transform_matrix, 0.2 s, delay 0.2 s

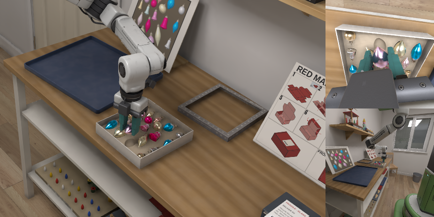R 535 -323 85, 0 0 -100, -31 95 0, 33. Base. Camera -292 -1285 1087, 57 57 -59, 75 -66 9
matrix: -0.951 -0.309 0.001 0.535 -0.309 0.951 -0.001 -0.323 -0.001 -0.001 -1.000 0.085; gripper: 0.033
base: 0.000 0.000 0.000

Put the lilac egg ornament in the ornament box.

matrix: -0.956 -0.294 0.000 0.535 -0.294 0.956 -0.001 -0.324 0.000 -0.001 -1.000 0.053; gripper: 0.031
